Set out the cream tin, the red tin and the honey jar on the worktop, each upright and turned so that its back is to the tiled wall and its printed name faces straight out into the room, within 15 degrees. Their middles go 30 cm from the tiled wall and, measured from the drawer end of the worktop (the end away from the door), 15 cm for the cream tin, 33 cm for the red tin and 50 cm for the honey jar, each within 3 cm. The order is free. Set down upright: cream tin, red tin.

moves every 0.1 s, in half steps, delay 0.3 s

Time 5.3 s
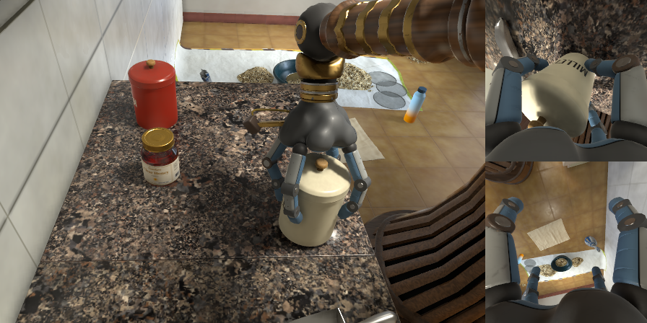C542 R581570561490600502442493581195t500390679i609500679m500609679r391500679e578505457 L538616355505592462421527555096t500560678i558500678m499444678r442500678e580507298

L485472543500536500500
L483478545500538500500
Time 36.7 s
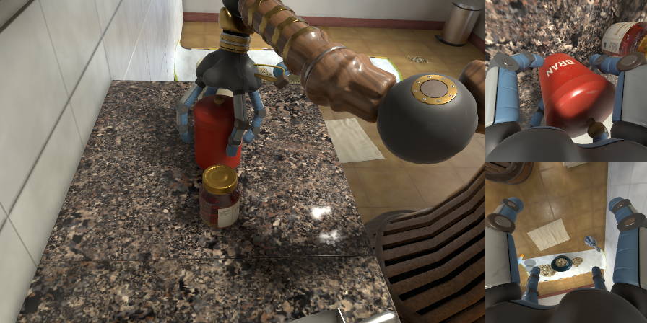C542 R581570561490600502442493581195t500390679i609500679m500609679r391500679e578504457 L495621402487594468541476412127t500574678i573500679m500427679r427500679e562559337

L504438500
L508416498
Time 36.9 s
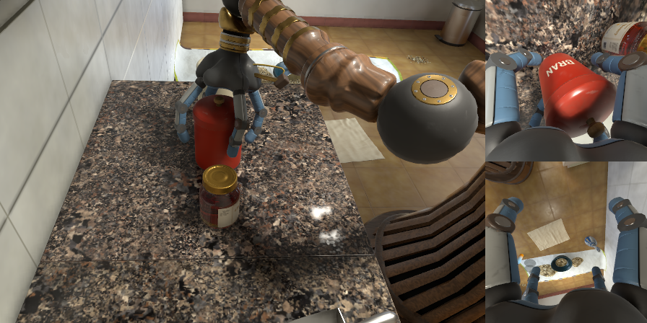C542 R581570561490600502442493581195t500390679i609500679m500609679r391500679e578504457 L495620402487594468541475412127t500574678i574500678m500426679r426500679e562559337

L515400491504500504500e497474488
L523396481508504508500e510488465
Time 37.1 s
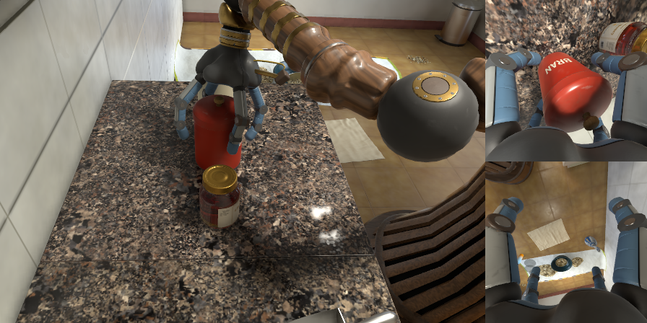C542 R581570561490600502442493581195t500390679i609500679m500609679r391500679e578504457 L495615402487594468541476412133t500577678i576500679m500424679r424500679e561556337

L534402464511508515500e521494441
L545412449513508519500e535500422
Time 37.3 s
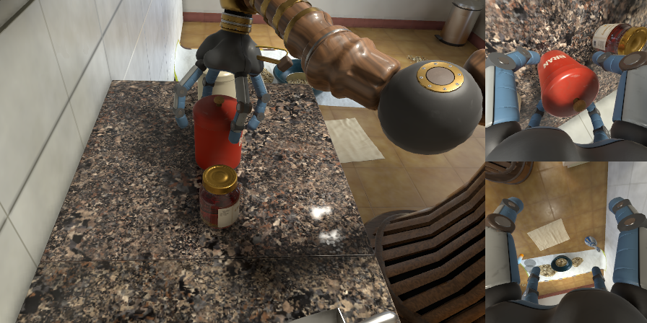C542 R581570561490600502442493581195t500390679i609500679m500609679r391500679e578504457 L496605401486594468541476412134t500577678i577500678m500423679r423500679e561553335

L556430433513508519500
L563448424513508517500
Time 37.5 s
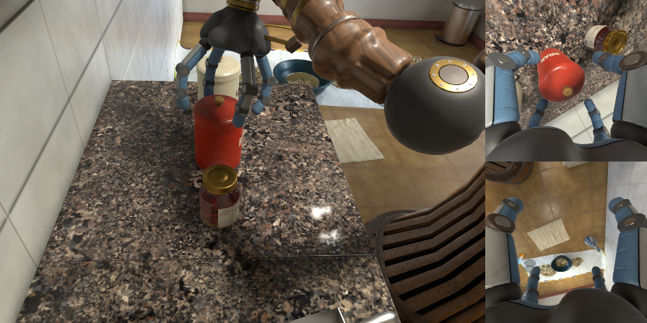C542 R581570562490600502442493581195t500390679i609500679m500609679r391500679e578504457 L498594399481594472540481410135t500577678i577500678m500423679r423500679e563552328

L558464429511506513500e561512411
L545480445508504508500e550496431
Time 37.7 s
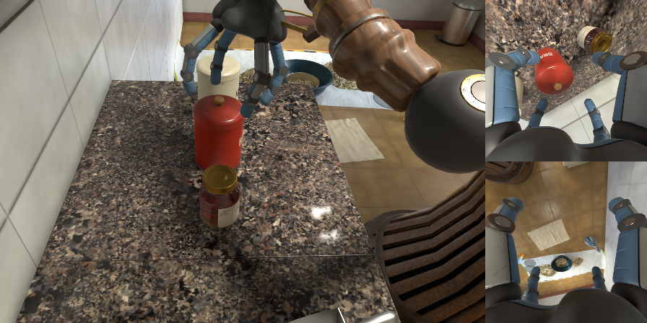C542 R581570561490600502442493581195t500390679i609500679m500609679r391500679e578504457 L503585393473594478538489408135t500577678i577500678m500423679r423500679e569553317

L528492468504502504500e530492460
L513496489e511496485
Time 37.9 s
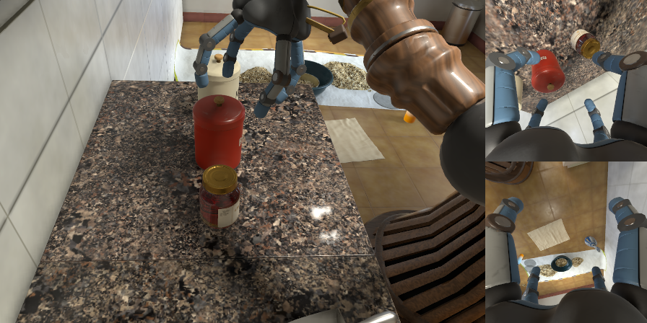C542 R581570561490600502442493581195t500390679i609500679m500609679r391500679e578504457 L510580385466593483536496407135t500577678i577500678m500423679r423500679e576554307

hold
hold
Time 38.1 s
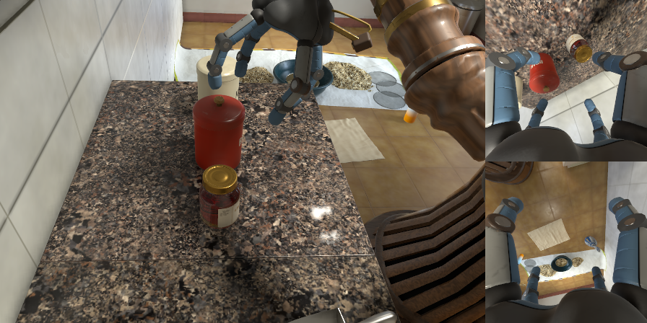C542 R582570561490600502442493581195t500390679i609500679m500609679r391500679e578504457 L514579379463592486535500406135t500578678i577500678m500423679r423500679e580553301

hold
hold
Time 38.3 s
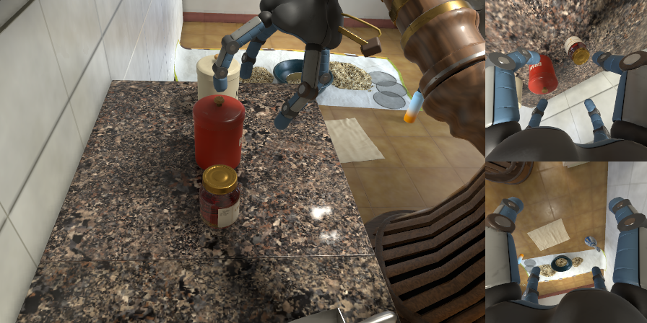C542 R581570561490600502442493581195t500390679i609500679m500609679r391500679e578504457 L514579379463592486535500406135t500578678i577500678m500423679r423500679e580553301

hold
L504500502
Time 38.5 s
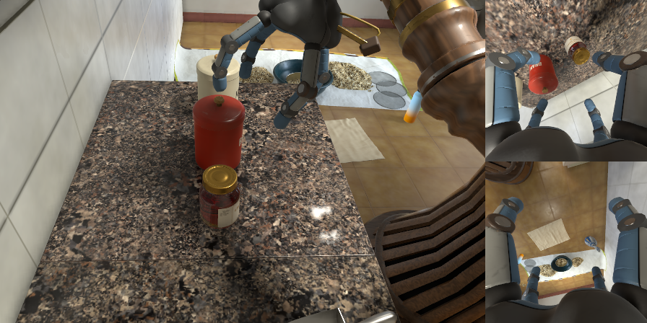C542 R581570562490600502442493581195t500390679i609500679m500609679r391500679e578504457 L514579379463592486535500406135t500578678i577500678m500423679r423500679e580553301

L504500502
hold
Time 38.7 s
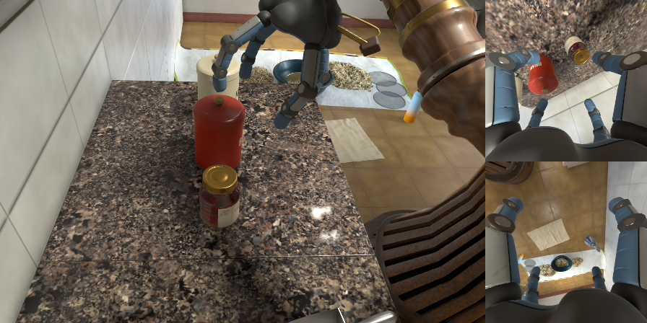C542 R581570561490600502442493581195t500390679i609500679m500609679r391500679e578504457 L514579379463592486535500406135t500578678i577500678m500423679r423500679e580553301

hold
hold
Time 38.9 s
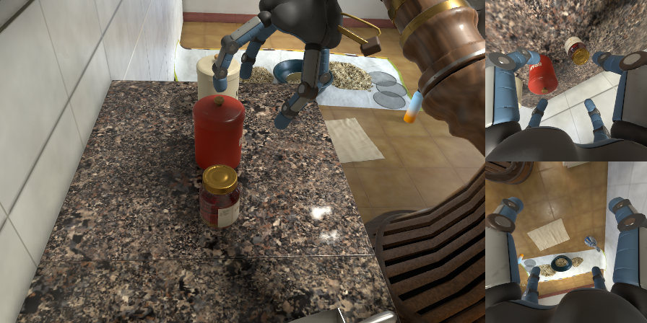C542 R581570561490600502442493581195t500390679i609500679m500609679r391500679e578504457 L514579379463592486535500406135t500578678i577500678m500423679r423500679e580553301

hold
hold
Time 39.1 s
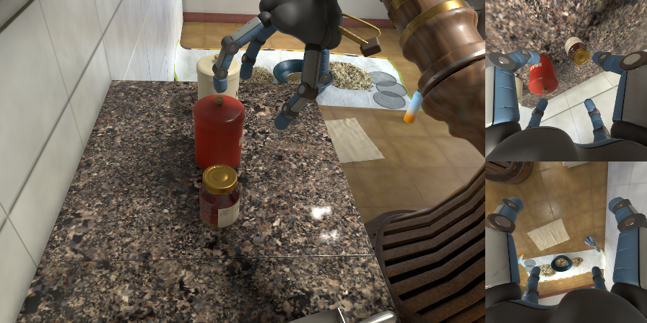C542 R581570561490600502442493581195t500390679i609500679m500609679r391500679e578504457 L514579379463592486535500406135t500578678i577500678m500423679r423500679e580553301

hold
hold
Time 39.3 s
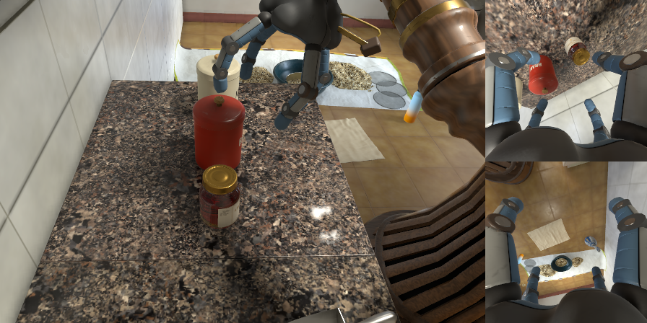C542 R581570561490600502442493581195t500390679i609500679m500609679r391500679e578504457 L514579379463592486535500406135t500578678i577500678m500423679r423500679e580553301

hold
hold
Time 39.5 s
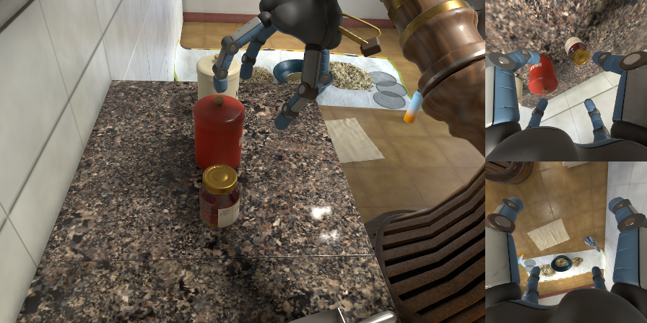C542 R581570561490600502442493581195t500390679i609500679m500609679r391500679e578504457 L514579379463592486535500406135t500578678i577500678m500423679r423500679e580553301

hold
hold
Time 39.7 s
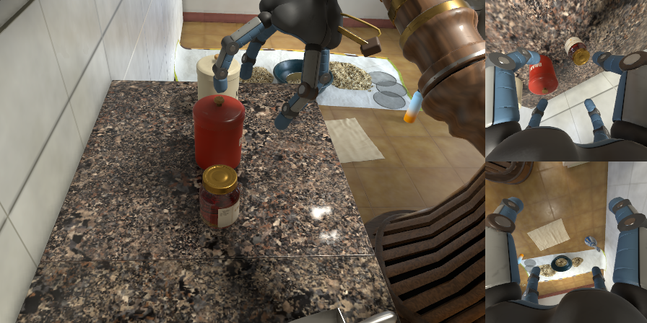C542 R581570561490600502442493581195t500390679i609500679m500609679r391500679e578504457 L514579379463592486535500406135t500578678i577500678m500423679r423500679e580553301

done
